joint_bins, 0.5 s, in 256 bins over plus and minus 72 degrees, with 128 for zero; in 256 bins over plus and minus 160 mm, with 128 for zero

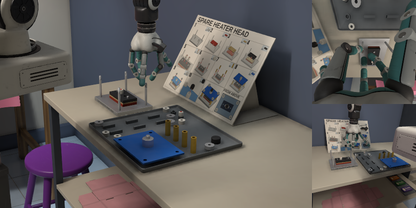R joints -11 40 103 0 37 -103, 585 108 121, 0 0 -100, -41 91 0, 21, tips 0 -19 146, 111 -36 131, 11 15 147, -11 15 146, -112 -36 129. Torso joints 779. Base. Camera -484 -1125 645, 63 69 -36, 74 -67 1

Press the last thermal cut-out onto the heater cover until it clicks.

136 130 127 128 128 157 34 128 128 128 128 128 128 128 128 128 128 128 128 128 128 128 128 128 128 128
